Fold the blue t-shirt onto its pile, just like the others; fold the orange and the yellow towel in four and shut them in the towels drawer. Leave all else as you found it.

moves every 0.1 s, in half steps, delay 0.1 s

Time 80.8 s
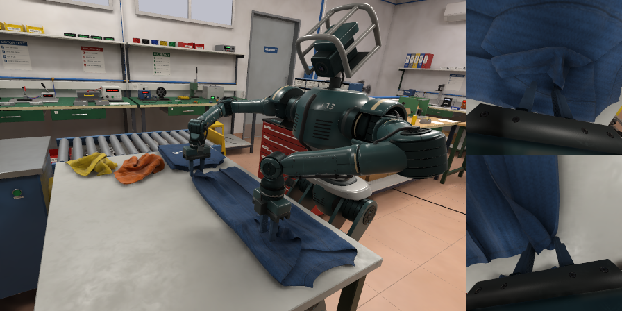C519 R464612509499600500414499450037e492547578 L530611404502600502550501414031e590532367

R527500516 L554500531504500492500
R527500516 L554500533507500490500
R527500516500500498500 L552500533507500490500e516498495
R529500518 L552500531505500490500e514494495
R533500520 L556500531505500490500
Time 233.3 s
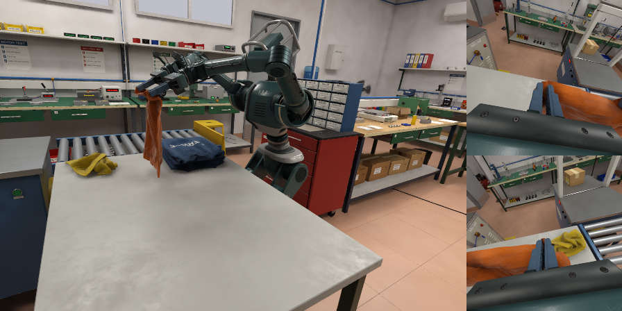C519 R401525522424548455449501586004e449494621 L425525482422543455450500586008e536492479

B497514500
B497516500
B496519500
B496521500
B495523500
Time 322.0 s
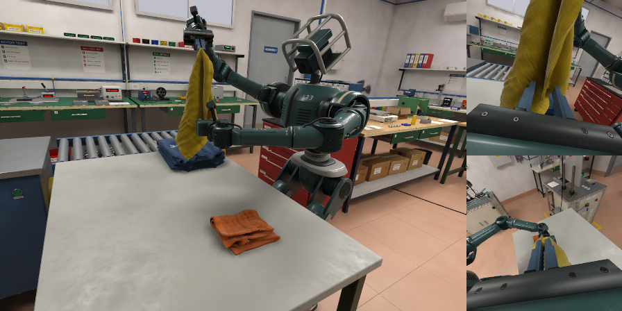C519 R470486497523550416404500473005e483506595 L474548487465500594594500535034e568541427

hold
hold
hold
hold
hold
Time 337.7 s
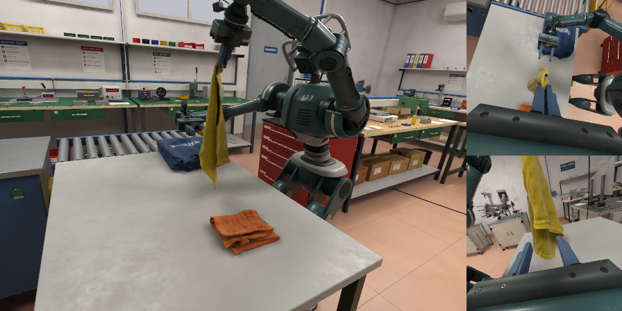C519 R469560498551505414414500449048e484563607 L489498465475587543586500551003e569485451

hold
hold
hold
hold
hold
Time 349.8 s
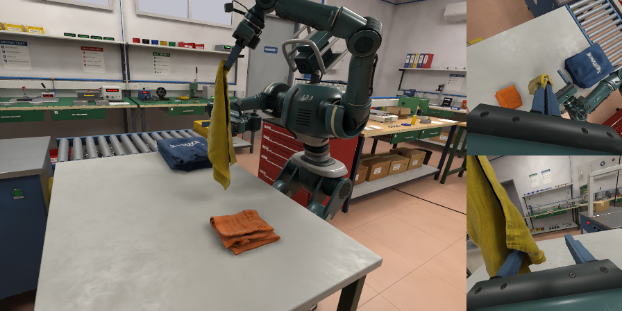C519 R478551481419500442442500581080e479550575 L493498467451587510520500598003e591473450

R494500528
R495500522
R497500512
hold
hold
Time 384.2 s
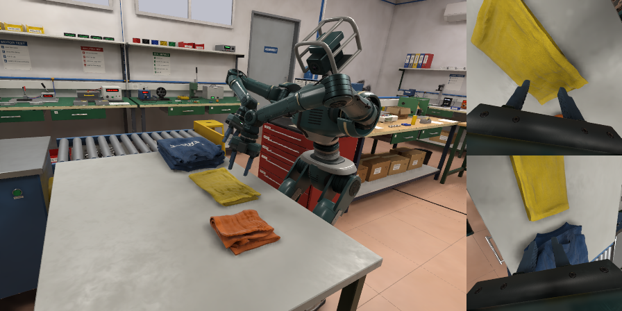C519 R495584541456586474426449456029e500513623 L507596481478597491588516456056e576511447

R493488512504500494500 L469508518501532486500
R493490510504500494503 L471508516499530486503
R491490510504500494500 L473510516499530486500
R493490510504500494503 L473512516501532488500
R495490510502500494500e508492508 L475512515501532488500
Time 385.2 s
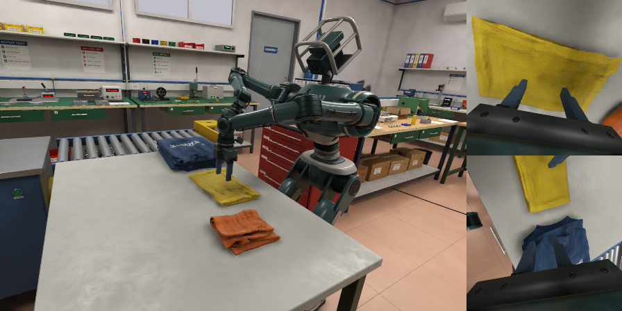C519 R492579545464591478422457454033e503511630 L494605489498600499556500417066e561528461

L496522502
L498508500500502500500
hold
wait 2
L500502500
L500504500
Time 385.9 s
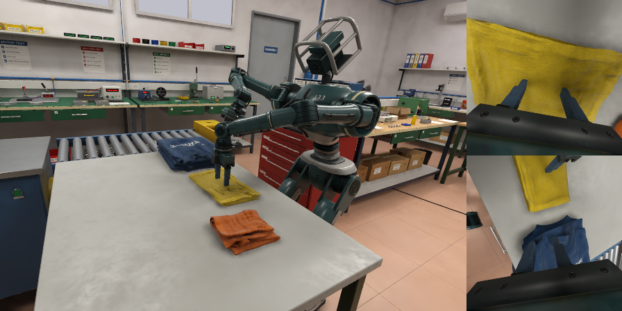C519 R492578546463590478422457454033e504511631 L493611489500600500551500414066e559532463

L502506500
L500506500
L500506500
L500506500
L500506500
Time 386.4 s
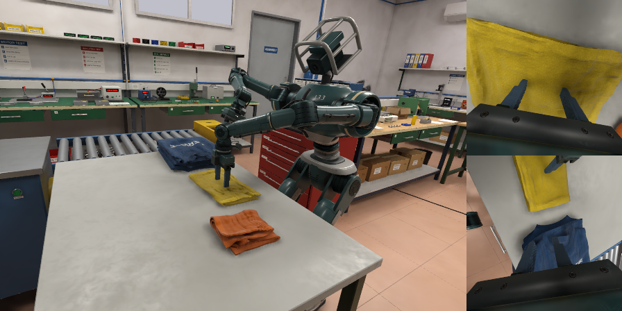C519 R492578546463590478422457454033e504511631 L493612489500600500551500414066e559533463

L500504500
L500502500
hold
hold
L500502500
L500504500
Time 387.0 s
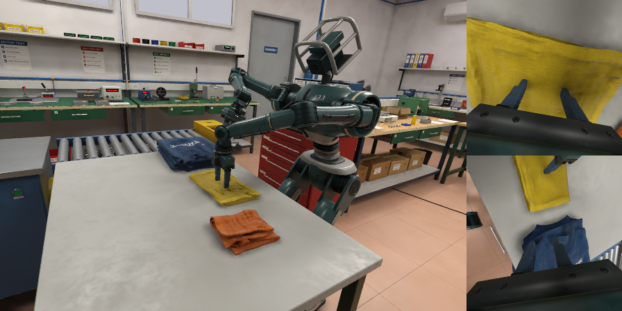C519 R492578546463590478422457454033e504511631 L493613489500600500551500414066e559534464

L500506500
L500506500
L500504500
L500504500
L500504500
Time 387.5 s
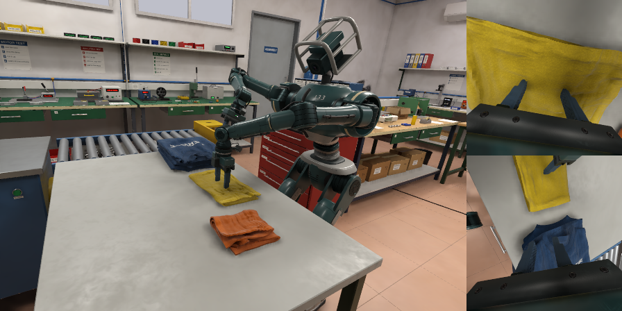C519 R492578546463590478422457454033e504511631 L493614489500600500551500414066e559534464

L500504500
L500506500
hold
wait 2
L500504500500500500494
L500506500
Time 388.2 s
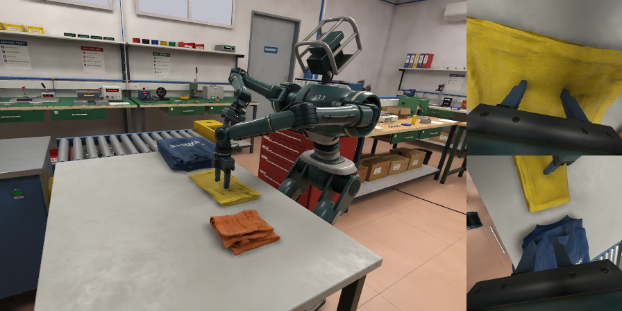C519 R492578546463590478422457454033e504511631 L493615489500600500551500414066e559535464

hold
hold
L500506500500500500494
hold
hold
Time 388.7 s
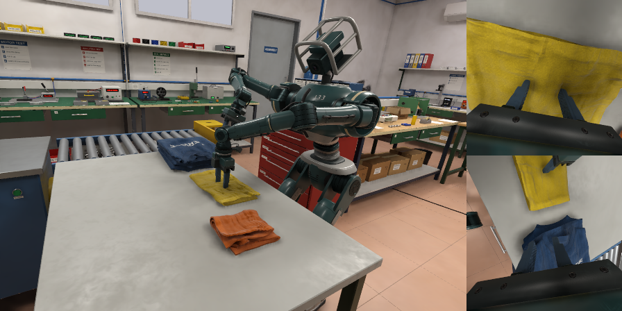C519 R492578546463590478422457454033e504511631 L493615489500600500551500414055e559535464

hold
L500506500500500500495
hold
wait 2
L502508500500500498494
hold
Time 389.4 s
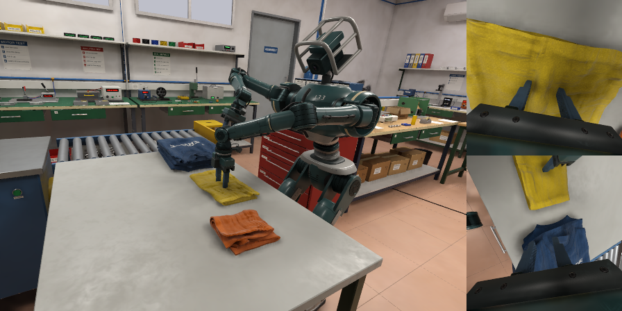C519 R492578546463590478422457454033e504511631 L493615489500600500551500414050e559535464

L502506500
hold
L502506500500500500494
hold
L500508500
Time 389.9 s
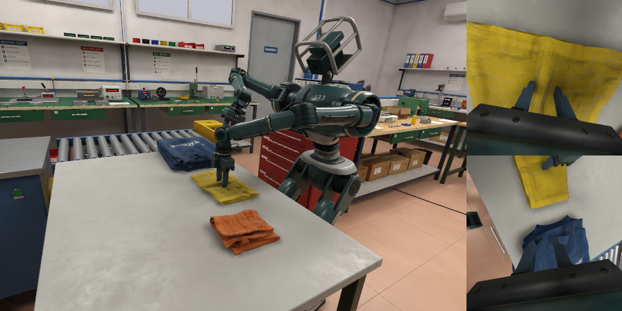C519 R492578546463590478422457454033e504511631 L493615489500600499551500414039e559535464

hold
L500506500500500500495
hold
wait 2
L502508498500500498494
hold
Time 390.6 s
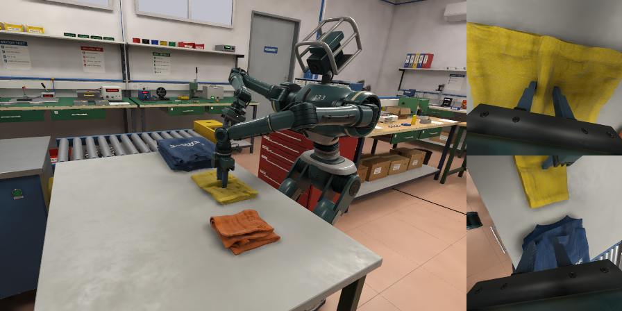C519 R492578546463590478422457454033e504511631 L493615489500600499551500414034e559535464

L502506500
hold
L500508500500500500494
hold
L502506500
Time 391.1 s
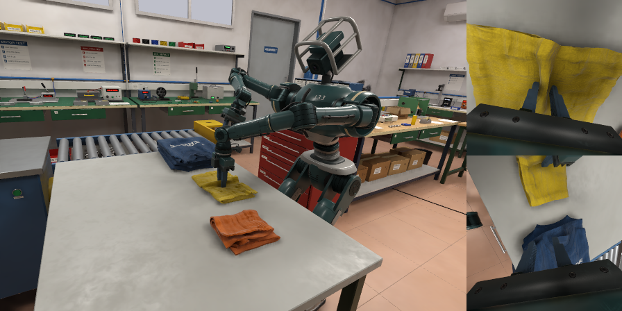C519 R492578546463590478422457454033e504511631 L493615489500600499550499414023e558535464

hold
L502508500502500500494
hold
hold
L502508500500500498500
L502506500500500498494
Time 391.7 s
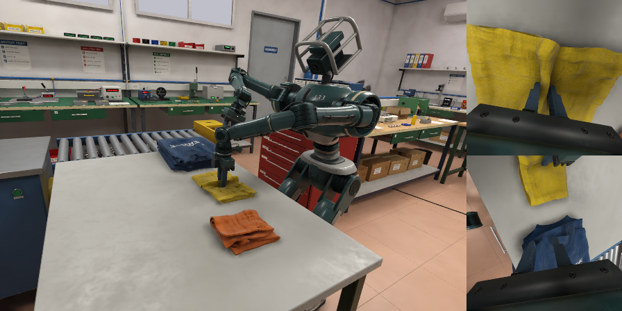C519 R492578546463590478422457454033e504511631 L493615489499600500550500414018e559535464

hold
L500508500
hold
L500506500500500500493
L500506500500500500493
L502506500500498500495
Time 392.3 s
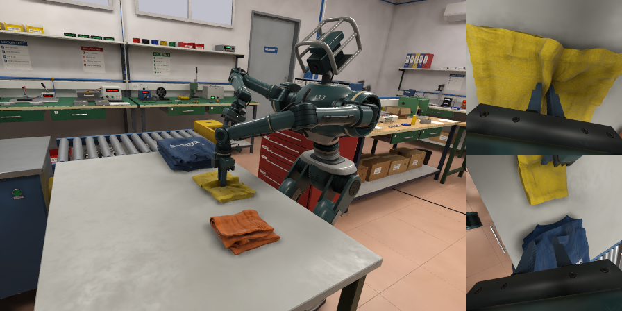C519 R492578546463590478422457454033e504511631 L493615489500600500550500414010e559535464

L502508500500498500495
L500508498500500500495
hold
L502506500
hold
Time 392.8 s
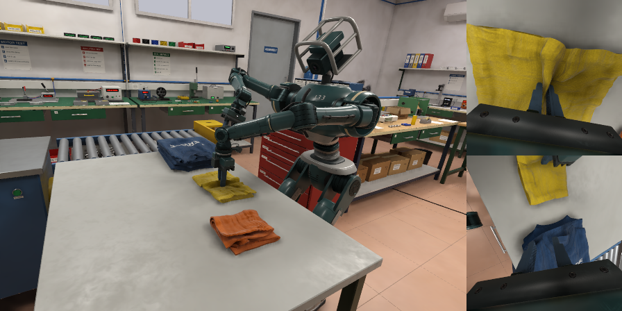C519 R492578546463590478422457454033e504511631 L493615489500600500550500414009e559535464

hold
L500508500
hold
hold
L500496500
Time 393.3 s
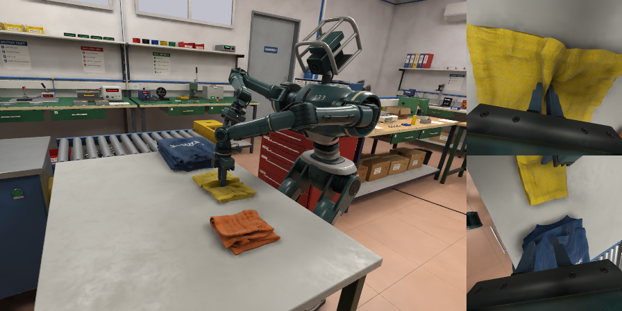C519 R492578546463590478422457454033e504511631 L493615489500600499550500414009e559535464

L500490500
L502482498
L502472500
L500464500
L500464500
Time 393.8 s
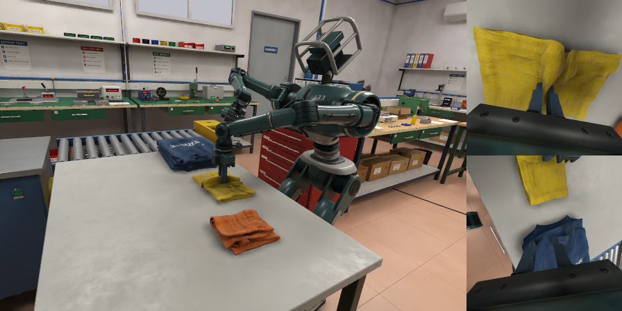C519 R492578546463590478422457454033e504511631 L493610489500600499550500414009e559533463

L500464500
L500464500500498498500
L502464500
L502464500
L500464500
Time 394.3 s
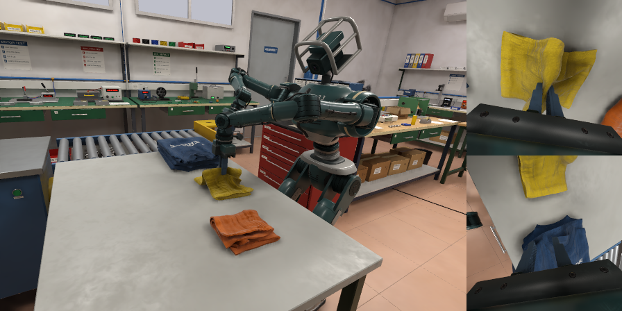C519 R492578546463590478422457454033e504511631 L493600489500600499551499414009e560527462

L500466500
L502466500
L502466502
L500464502
L500464500
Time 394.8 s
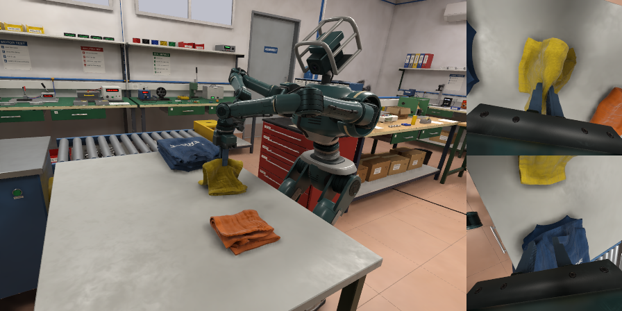C519 R492578546463590478422457454033e504511631 L494591490500600500551499414009e561522461

L500466500
L502466500
L502464500
L500464500502498500500
L500466500
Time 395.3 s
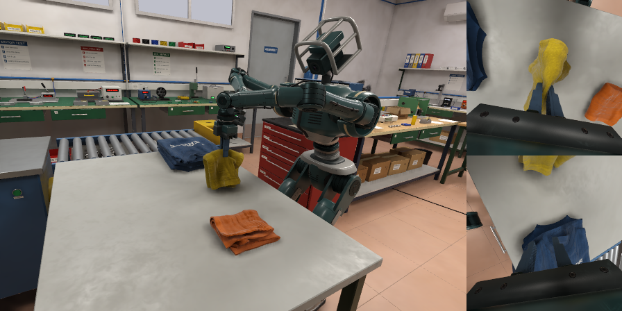C519 R492578546463590478422457454033e504511631 L494582490500600500551500414009e562518461

L500468500
L502472500
L500478500
L500490500
hold
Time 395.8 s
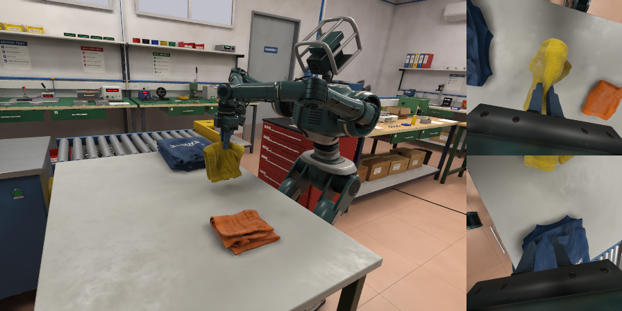C519 R492578546463590478422457454033e504511631 L494574490500600500551500414009e563514462

hold
hold
hold
hold
L502502502
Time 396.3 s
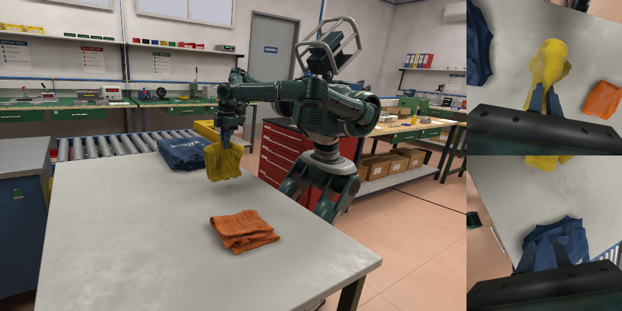C519 R492578546463590478422457454033e504511631 L494574490500600500551500414009e563514462

hold
L500500500
hold
hold
hold
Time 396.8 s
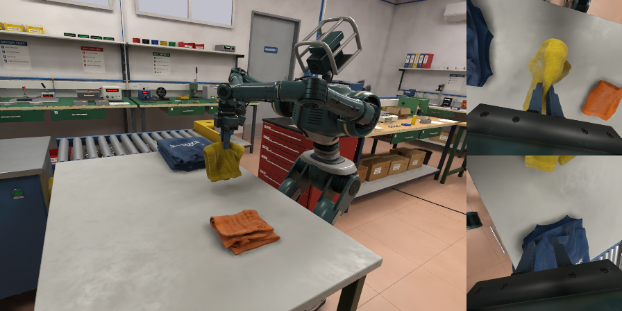C519 R492578546463590478422457454033e504511631 L494574490500600500551500414009e563514462

hold
hold
hold
hold
hold
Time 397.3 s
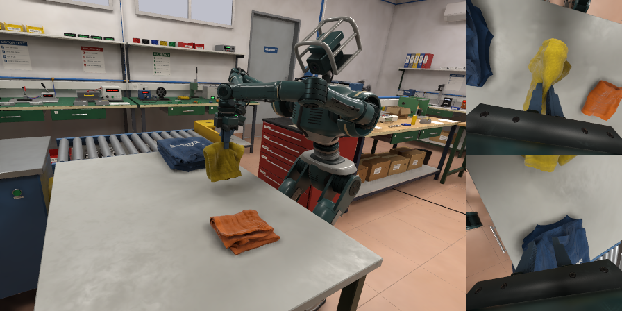C519 R492578546463590478422457454033e504511631 L494574490500600500551500414009e563514462

hold
hold
hold
hold
hold
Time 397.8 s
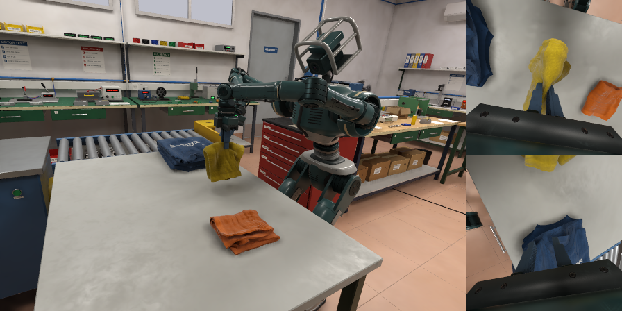C519 R492578546463590478422457454033e504511631 L494574490500600500551500414009e563514462

hold
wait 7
L504488496500494500500e504486500
L508476492500490500500
L515460487500484500500
L519452485500478500500
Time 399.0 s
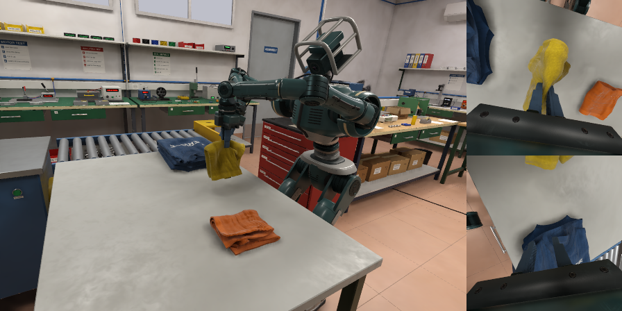C519 R492578546463590478422457454033e504511631 L495572489500600500554500416009e564512461

L519446483500476500500
L519446485500476500500
L519446483500474500500
L519448483498476500500
L515458487500480500500
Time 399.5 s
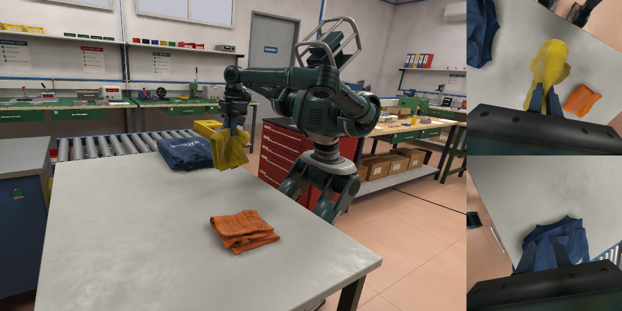C519 R492578546463590478422457454033e504511631 L500558485500600500570500429009e570504458

L510470493500486500500
L506484496500492500500
L502494498
hold
hold
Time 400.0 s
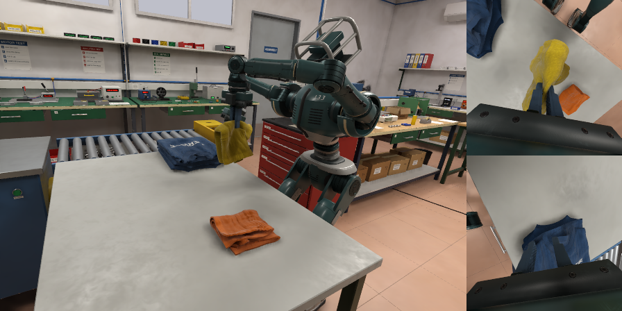C519 R492578546463590478422457454033e504511631 L503551483500600500577500436009e573501457

hold
hold
hold
hold
hold
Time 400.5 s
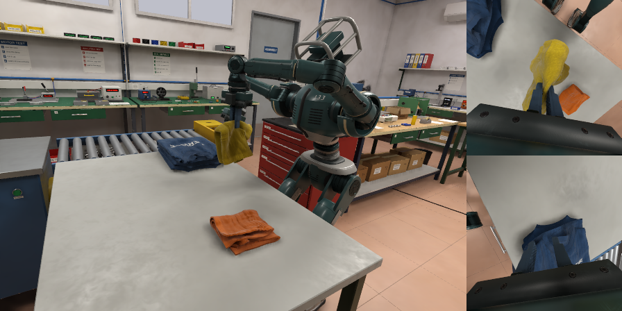C519 R492578546463590478422457454033e504511631 L503551483500600500577500436009e573501457

B500501498
B498502492
B497505483
B495508474
B494510466
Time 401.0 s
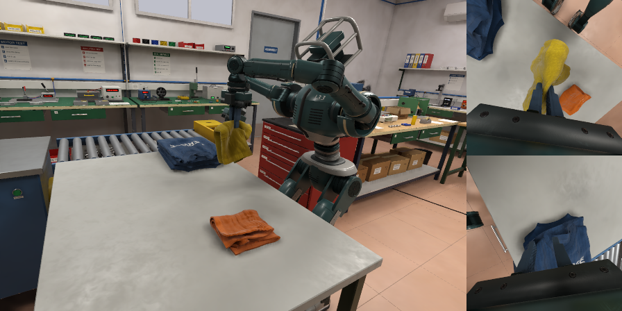C519 R492578547463591479421457455033e507511633 L502551484500600500576500435009e571501457

L500500500500498500500 B492512459
B491515452
B490517445
B489519439
L500500500500502500500 B488520433
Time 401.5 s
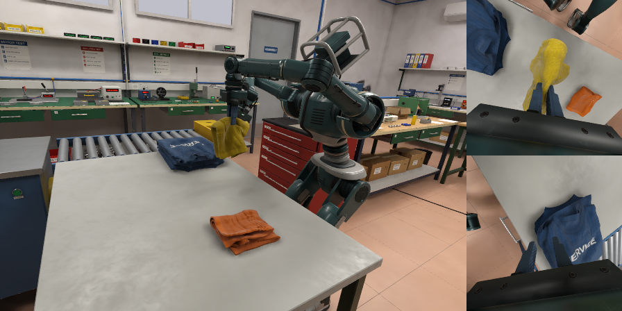C519 R500578563460590485415457469033e528511644 L499551499500600500565500424009e563501461

B488522428
B487523424
B487524422
L500500500500504500500 B486525419
B486526417
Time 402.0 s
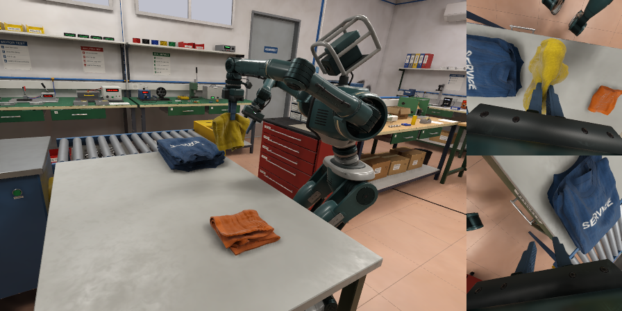C519 R518578585457590496410457493033e566511655 L500551523500600500542500409009e551501469

B486526417
B486525417
R498500500 B486525418
B486525419
B487524423
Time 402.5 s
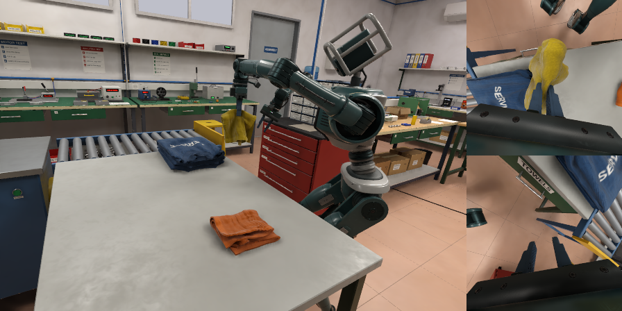C519 R544578602458590510412457521033e612511655 L508551550500600499511499401009e540501483

L500500498 B487522426
B488521431
B489519436
B490518442
B491516448
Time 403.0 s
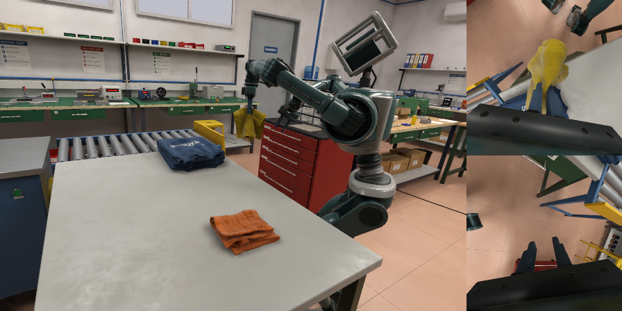C519 R571578611462590520421457544033e650511643 L522551569500600500484500401009e534501496

B492514455
B493511463
B494508471
B496506479
B498504487
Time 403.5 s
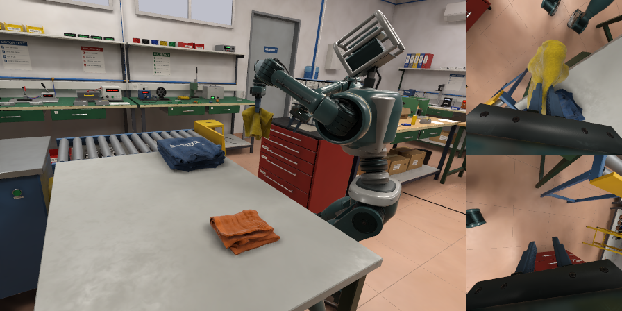C519 R587578612466590526429457556033e670511631 L532551579500600500468500405009e533501505

hold
hold
hold
hold
hold
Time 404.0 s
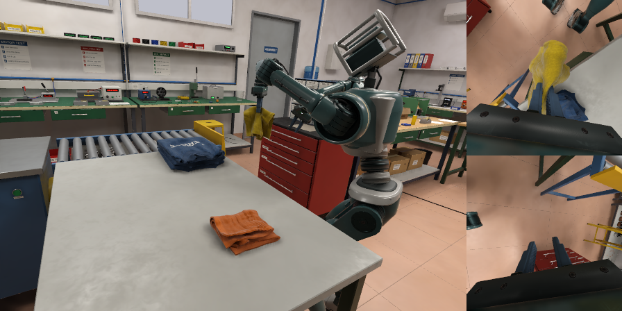C519 R589578612467590527430457558033e673511629 L533551580500600500466500406009e533501506

hold
hold
hold
hold
hold
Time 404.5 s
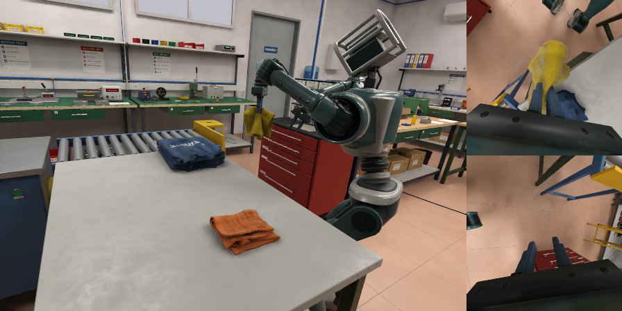C519 R589578612467590527430457558033e673511629 L533551580500600500466500406009e533501506

hold
hold
hold
hold
hold
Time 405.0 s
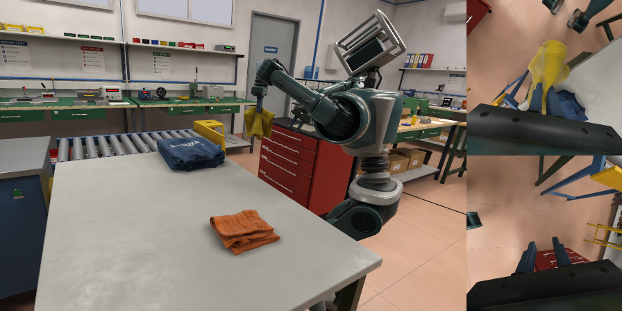C519 R589578612467590527430457558033e673511629 L533551580500600500466500406009e533501506

hold
hold
hold
hold
hold
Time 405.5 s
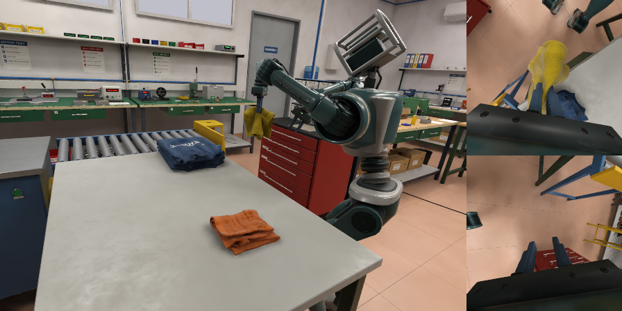C519 R589578612467590527430457558033e673511629 L533551580500600500466500406009e533501506

hold
hold
hold
hold
hold
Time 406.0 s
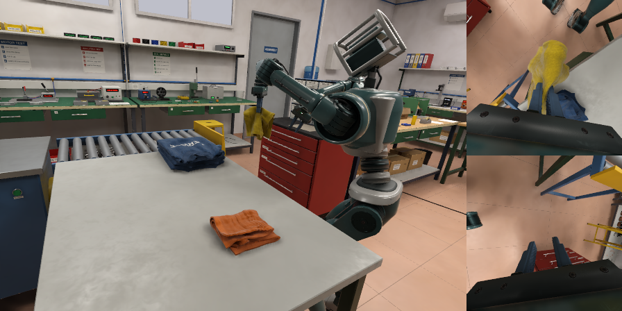C519 R589578612467590527430457558033e673511629 L533551580500600500466500406009e533501506

hold
hold
hold
hold
hold
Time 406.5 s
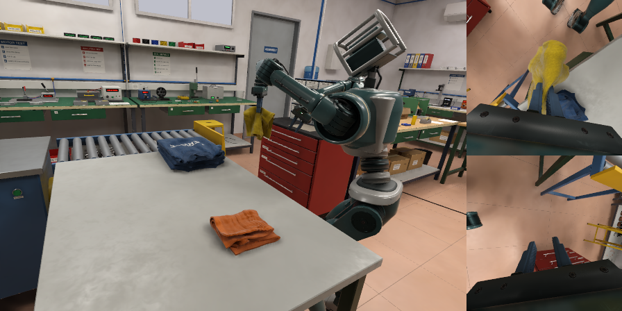C519 R589578612467590527430457558033e673511629 L533551580500600500466500406009e533501506

hold
R490506495500492502500 L500500498500498500500
R478514491500484504500 L498498494500494500500
R467524484498476506500 L499498490500490500500
R457530480496470508503 L499498488500486500500
R453532479498466508500 L499498486500484500500
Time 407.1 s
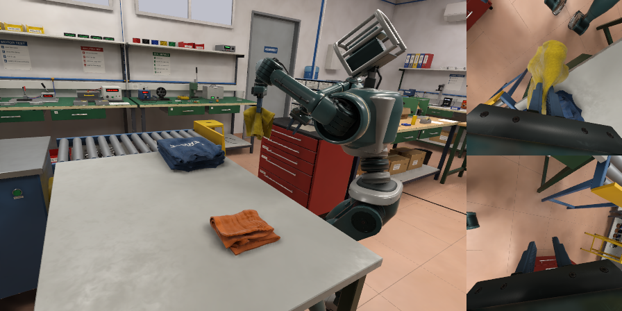C519 R585581610462590523426456550033e671513630 L533551579500600500471500404009e532501505

R453534479498466508500 L497496486500482500500
R453534475498466508500 L497496486500482500500
R453536475497466510500e470516504 L497498486500480500500
R453536475495466510500e466514502 L495498486500480500500
R453538475496466508500 L495498486500480500500
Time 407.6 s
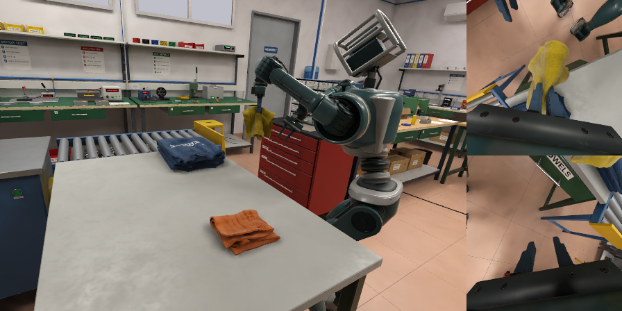C519 R571591603450586505417450524036e663518631 L533551575500600500488500401009e531499501

R453538473498466508500 L495498488500480500500
R453538473497466510500 L497498488500480500500
R451538473497466510500 L495496486500480500500
R452540471498468508500 L495496486500480500500
R454542471497472510500 L495498486500480500500
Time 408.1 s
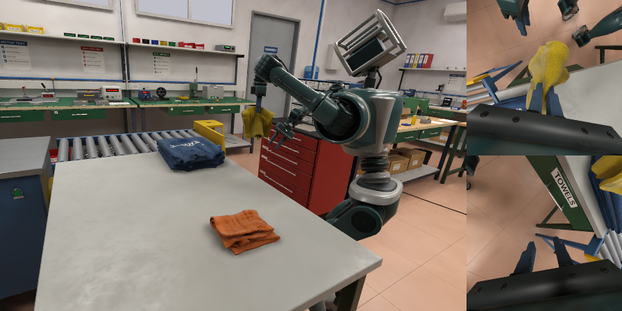C519 R558602596445582486417444498036e651523631 L531550571500600500505500400009e530498497

R454542471499476512503 L495498486500478500500
R454544469501480514500 L495498486500476500500
R452544469501482514500e449536485 L495498486500476500500
R452546469501484514500e449536483 L493498488500476500500
R452546469501484514500e457552482 L493496488500476500500
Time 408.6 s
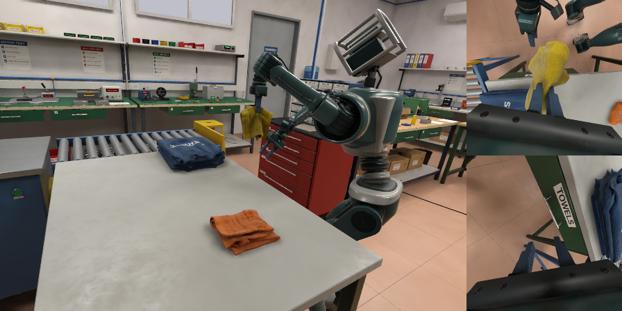C519 R544613588440576474426435482039e638533629 L530550568500600500525500403009e529497493

R454548467501484514500e467566482 L493498486500478500500
R454548467499484516500e467564478 L493498486500478500500
R452550465499482516500e473574474 L493500486500476500500
R452548467501484514500e482584471 L493498488500476500500
R464542472501486510500 L495498490500482500500
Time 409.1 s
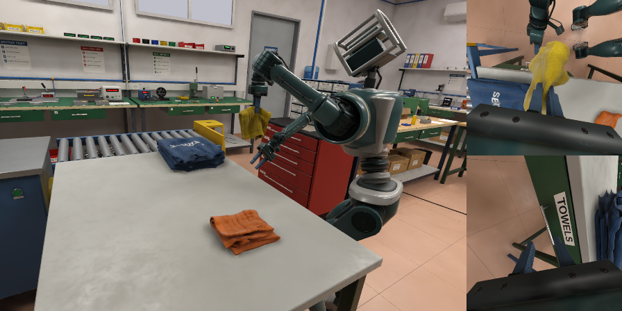C519 R531626579435567465439426472039e628549623 L528549564500600500544500410009e528496489

R473530480502490508500 L494498492500486500500
R486516491
hold
R500500500
hold
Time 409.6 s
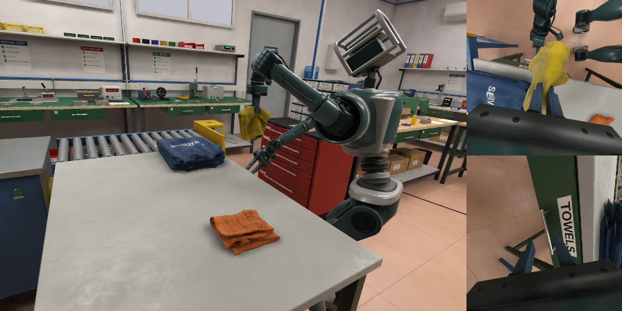C519 R527632576434564461444424468039e626562618 L527549562500600500551500414009e528495488

R500500500
hold
hold
hold
R490506497500500500497
